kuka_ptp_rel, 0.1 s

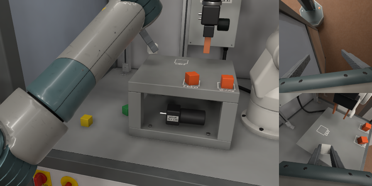R joints 127 21 -119 69 92 -97 -82, 761 -307 287, 27 -50 -82, -87 -49 1, 34. L joints 143 24 -126 66 136 -102 31, 623 240 390, 0 0 -100, 0 100 0, 128. Torso joints 731. Camera -177 -596 537, 85 31 -41, 35 -94 0

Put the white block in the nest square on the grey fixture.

R: PTP_REL {A1 -1.55, A2 -0.18, A3 0.06, A4 -4.32, A5 -0.84, A6 1.20, A7 -3.62}
R: GRIP(20.2)
